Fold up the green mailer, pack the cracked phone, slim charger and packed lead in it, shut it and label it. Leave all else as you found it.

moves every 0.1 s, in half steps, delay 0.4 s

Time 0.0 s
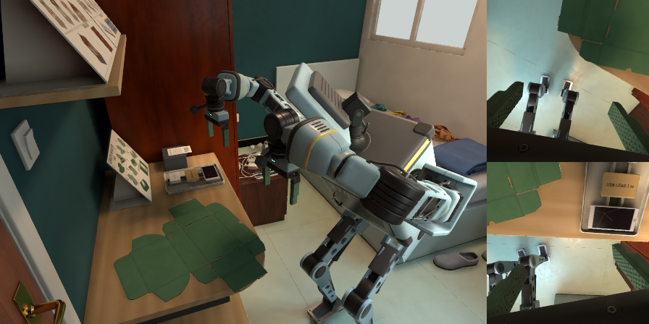C530 R468628528500600500445500583110e512594588 L519627434500600501445499584110e569592379

hold
R500496500 L500496500
R500486500e504484501 L501486502e492506500
R502474499e506468500 L502474501e488502501
R502462499e506456500 L502462499e492490502
R501454502e508450498 L500454500e493480506
R501448502e510448497 L501448502e496474509
R500454500e508452498 L500454500e498472507
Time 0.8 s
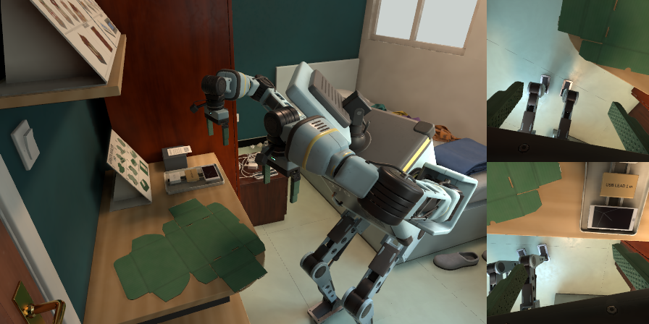C530 R468625528499600500445500583110e513593587 L519625434500600501445499584110e568592379

R500460500501500502500e506456498 L500460500498500501500e499472504
R500460500e506458500 L498460501e500470506
R500460500e504458499 L500460500e500470506
R500456500498500501500e504454499 L500458500e501468504
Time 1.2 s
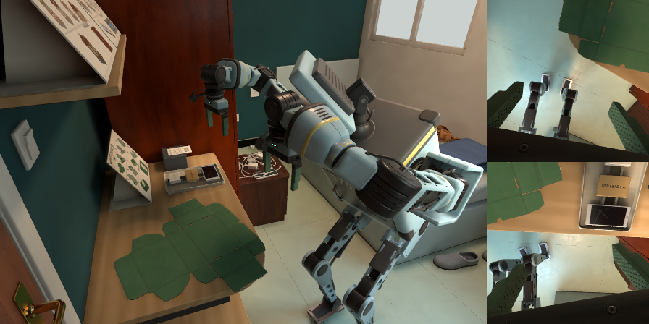C530 R468615529500600500445500583110e514582587 L519614434500600501445499583110e567588381

R500458500e506452498 L500458500e501466504
R500460500e503454497 L500460500e503466503
R500460500e503456497 L500460500e503466503
R500460500e503456497 L500458500e502466506
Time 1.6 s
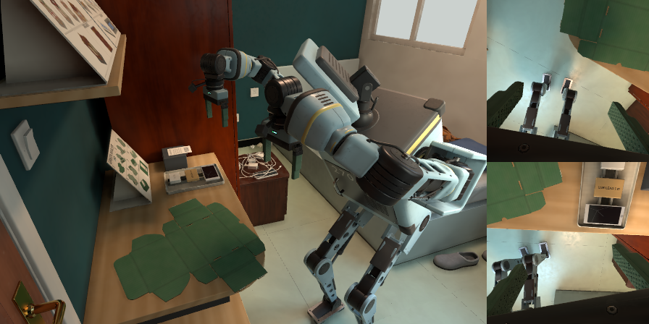C530 R468606529499600500445499583110e515572587 L519606434499600500445500583110e567582382

R500460500e503454497 L500458500e502466506
R500460500e503454497 L500460500e503466503
R498460501e503454497 L500462500e503468503
R498466501e501456498 L498468501e503472503
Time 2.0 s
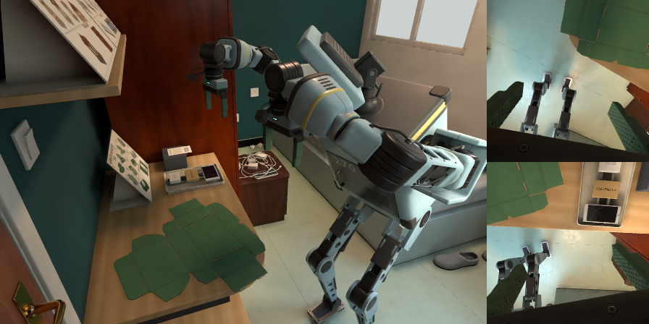C530 R468597529499600499445500583110e517562586 L519596434499600500445500584110e567574383

R499476498502500499500e500458500 L498478501e502474501
R499492498e498474499 L498492501502500499500e502490499
R498502499499500498500 L498500499e499502498
R498504501499500498500
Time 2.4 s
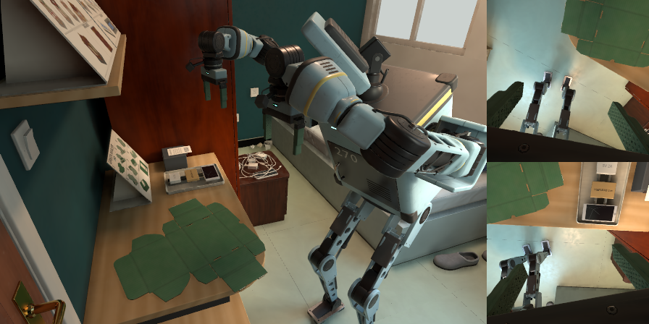C530 R468588529499600499445500583110e517552586 L519588434499600500445500583110e567567385

R500496500
L502496501
hold
B501499495
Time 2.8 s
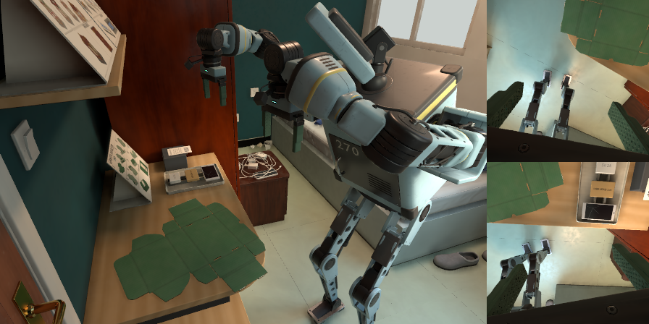C530 R468587528500600500445500583110e517546586 L519586434500600501445499583110e568564385

B502496482
B504492465
B505489449
B506487440
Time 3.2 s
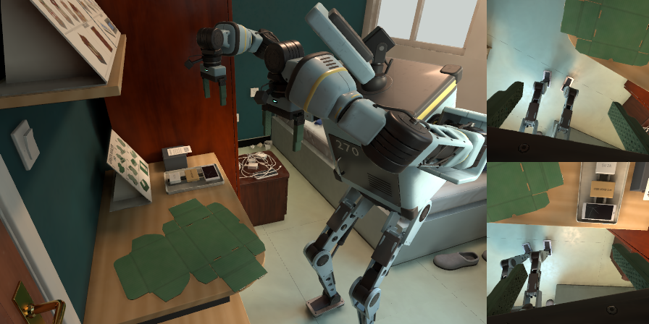C530 R468586528500600500445500583110e517546585 L519586434499600501445499584110e568564385

B507486439
B506487444
B505490455
B503494473
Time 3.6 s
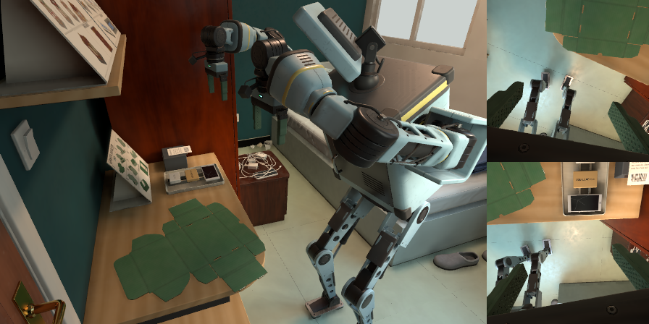C530 R470586547500600500455500589110e524546596 L509586448500600501455499589110e555564391

hold
hold
hold
hold
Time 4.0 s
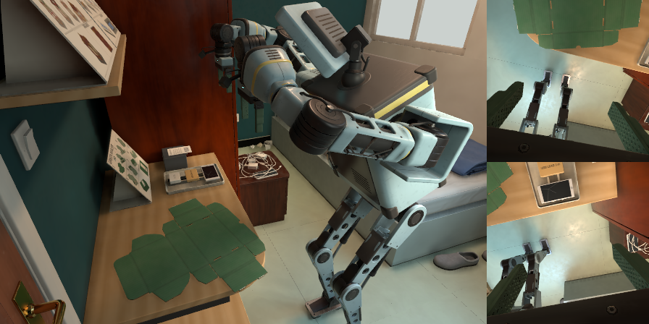C530 R476586573500600500470500595110e540546614 L499586469500600501470499595110e532564407

R499500503
hold
hold
hold
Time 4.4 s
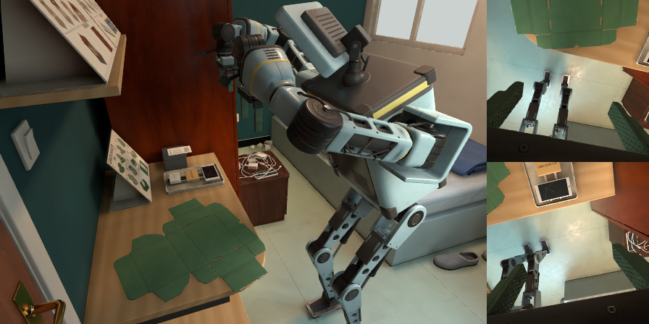C530 R477586572500600500470500595110e540546614 L500586468500600501470499595110e533564407

R500500500 E504500
E523500
E554499
E587498
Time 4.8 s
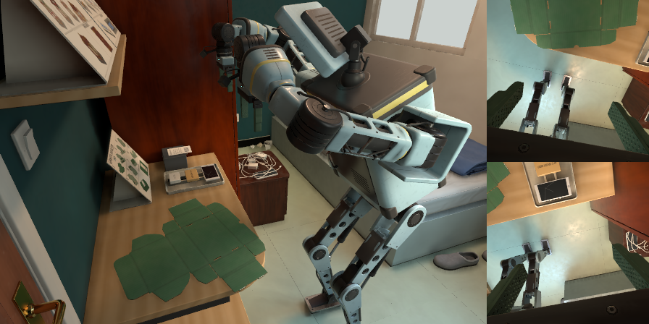C530 R476586573500600500470500595110e540546614 L499586468500600501470499595110e533564407

E611498
E617498
E606498
E578498
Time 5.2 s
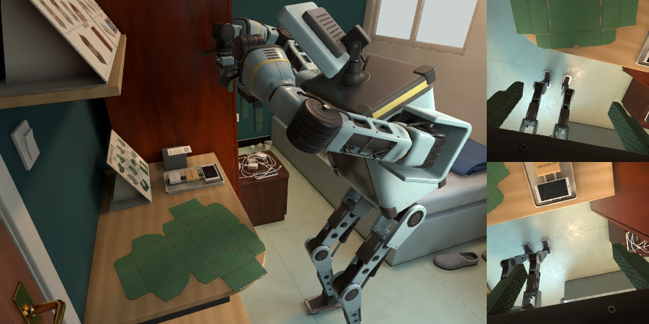C530 R476586573500600500470500595110e540546614 L499586468500600501470499595110e533564407

hold
hold
hold
hold
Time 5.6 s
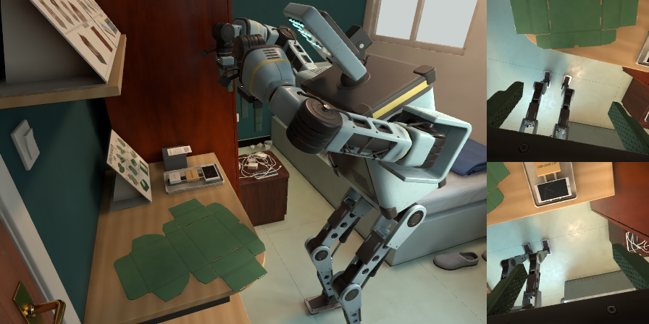C530 R476586573500600500470500595110e540546614 L499586468500600501470499595110e533564407

hold
hold
hold
hold
R498502502498502502500
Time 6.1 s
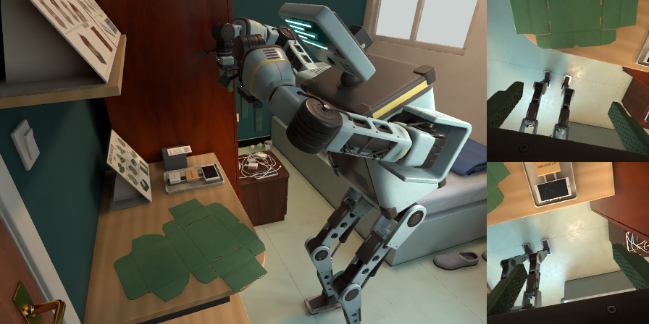C530 R476586573500600500470500595110e540546614 L499586468500600501470499595110e533564407

R495508505496504501500
R492514511491506503500
R487520514489510506500e509524518
R483526517484512507500e510530522
R479532517481514507500e510538526
R475538516478516508500e509548528
R473548516476516508500e507562530
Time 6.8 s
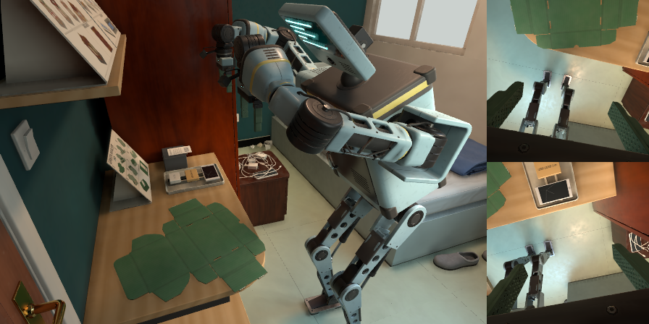C530 R475588574498600497473503596110e540549616 L499586468500600501470499595110e533564407

R470554511474516510500e505568527
R465560504472518509500e502574525
R464566496472516507500e495580519
R464574486475514506500e489588514
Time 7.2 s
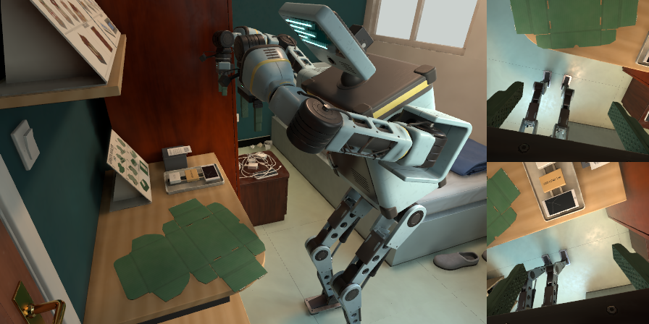C530 R471595577492598483482515597110e542557621 L499586468500600501470499595110e533564407

R464580473477510504500e484592507
R466580462479506502500e474588498
R470578452486502500500e468582488
R473572443492496499500e459576479
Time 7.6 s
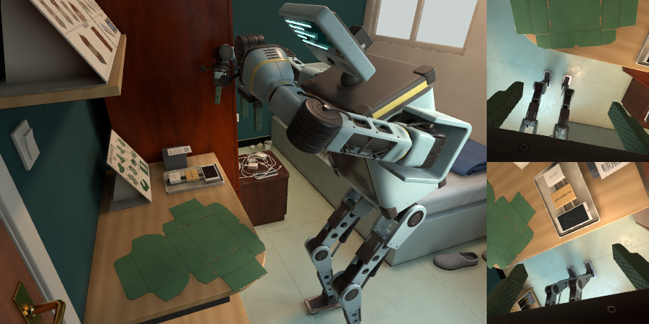C530 R463607578483592465493535594110e542573627 L499586468500600501470499595110e533564407

R476564431498490500500e454564472
R481562424502486500500e447554464
R482552418506484501500e446544460
R483542414510482504500e441536453
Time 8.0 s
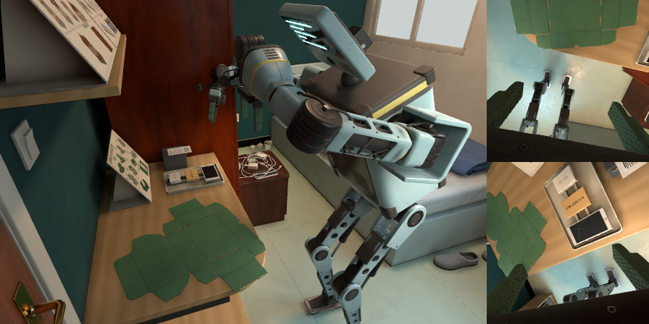C530 R455627569481585451497549587110e534597625 L499586468500600501470499595110e533564407

R482534407511480506500e440526449
R484524408513480506500e440516447
R486516408517480509500e439506443
R487508412518478513500e445498444
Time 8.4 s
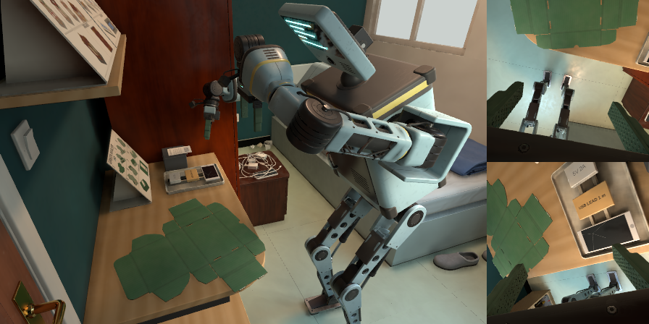C530 R452638554485586451489548587110e526605618 L499586468500600501470499595110e533564407

R488500419518478513500e449490444
R489496423518480513500e453486445
R490492431518484515500e458482448
R490488439516484515500e465478453
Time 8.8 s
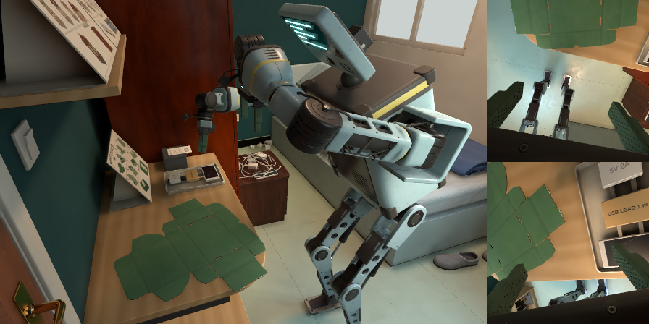C530 R448644534488590458473537589110e512609606 L499586468500600501470499595110e533564407

R493486448516486515500e469476458
R493486456514488515500e474476463
R494488464512490512500e479480468
R493486470510492512500e484480473
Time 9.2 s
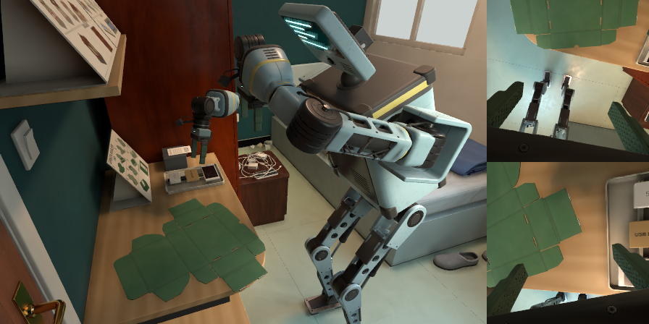C530 R446644517483594469456521587110e502606594 L499586468500600501470499595110e533564407

R496492479508494510500e489486480
R496494485505496505500e493492484
R499498494504498503500e495496491
hold
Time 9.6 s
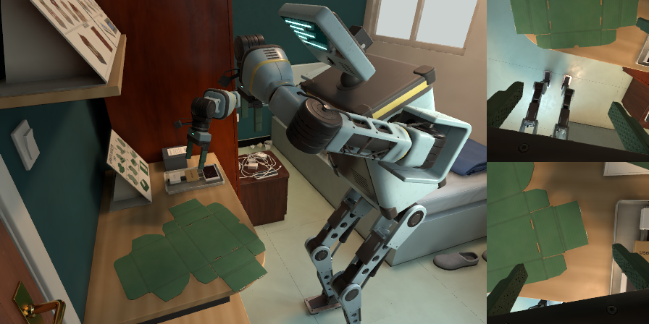C530 R444641507476594477446507584110e496601585 L499586468500600501470499595110e533564407

hold
hold
hold
L501502504502498498500
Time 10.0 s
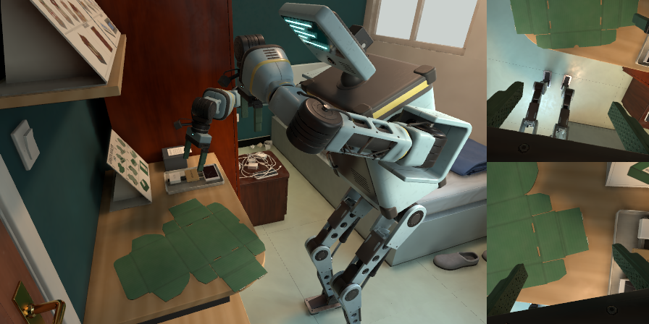C530 R443639504472594481444500583110e494599582 L499586468500600501470499595110e533564407

L503502509506496499500
L504504513509496497500
L505504517511494496500e501502496
L506504523515490495500e503496492
L509504528519488493500e501500492
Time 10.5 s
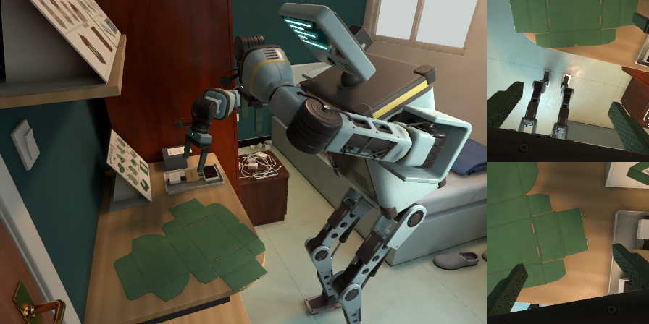C530 R443639504472594481444500583110e494599582 L500586469500600502469498595110e533564407

L511504532522486490500e502504490
L512502537524484488500e499508492
L515496541527482486500e500512490
L518494546530478481500e502510486
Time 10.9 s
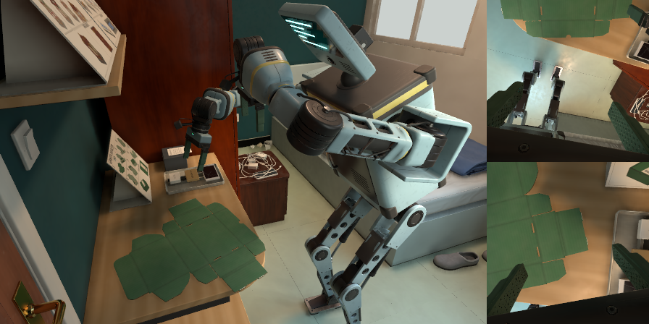C530 R443639504472594481444500583110e494599582 L501587473503599512464490593110e533565406

R500502500 L518490548532474477500e503512484
L518482548533474475500e502510486
L520478550536472470500e501512484
L519470552537468464500e503510482
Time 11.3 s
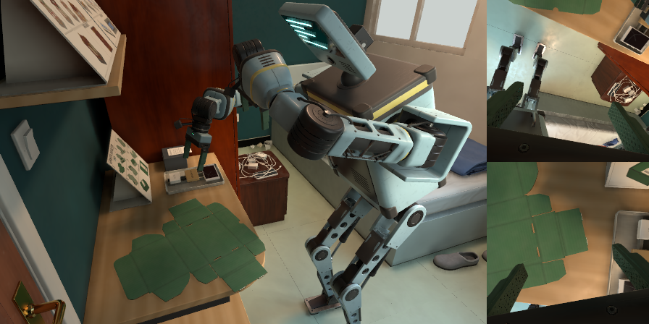C530 R443639504472594481444500583110e494599582 L504587482510594531451477584110e533566404

L516464549536466458500e503514482
L510454546537464454500e503516482
L505448541538462448500e503518480
L498442536539462442500e506516477
